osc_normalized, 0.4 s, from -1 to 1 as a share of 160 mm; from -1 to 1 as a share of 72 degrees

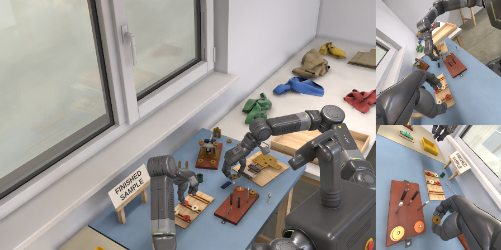R 501 -40 79, 0 0 -100, 46 89 0, 17, tips 14 31 124, 23 62 125, 6 62 125, -10 43 56, -22 41 51. L 451 255 191, 0 0 -100, -25 97 0, 39, tips 15 -20 125, 24 -74 125, 7 -74 126, -10 -40 66, -22 -39 59. Base. Camera -361 931 1167, 64 -54 -54, -67 -75 -4

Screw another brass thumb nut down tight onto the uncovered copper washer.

[-0.149, -0.038, -0.130, -0.004, 0.006, 0.154, 0.96, 0.000, 0.000, 0.000, 0.000, 0.000, 0.000, 0.000, 0.000, 0.000, 0.000, 0.000, 0.000, 0.000, 0.000, 0.000, 0.000, 0.000, 0.000, 0.000, 0.000, 0.000, 0.18, 0.000, 0.000, 0.000, 0.000, 0.000, 0.000, 0.000, 0.000, 0.000, 0.000, 0.000, 0.000, 0.000, 0.000, 0.000, 0.000, 0.000, 0.000]
